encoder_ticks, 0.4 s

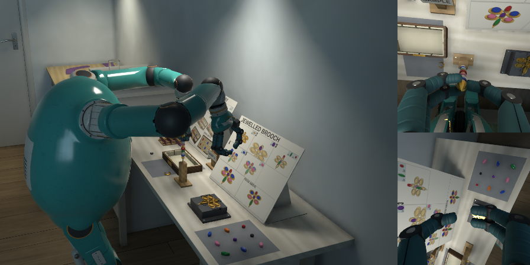R joints 83 95 -60 125 -90 83 34, 420 -336 269, 33 -7 -94, -90 -32 -29, 22, tips 0 -20 130, 12 19 131, -12 19 130. L joints 92 36 -66 106 -89 96 1, 376 6 192, 0 0 -100, 3 -100 0, 3, tips 0 11 129, 12 -11 131, -12 -8 130. Torso joints 483. Base. Camera -249 -1582 846, 38 86 -34, 92 -39 2
2996,3128,1360,3467,1024,2990,2434,22,0,-20,130,12,19,131,-12,19,130,3097,2452,1294,3258,1041,3135,2061,3,0,11,129,12,-11,131,-12,-8,130,483,0,0,2048

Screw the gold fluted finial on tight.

2996,3127,1360,3465,1024,2990,2433,22,0,-20,130,12,19,130,-12,19,130,3092,2451,1299,3254,1041,3139,1557,0,0,1,123,12,0,125,-12,-1,126,483,0,0,2048
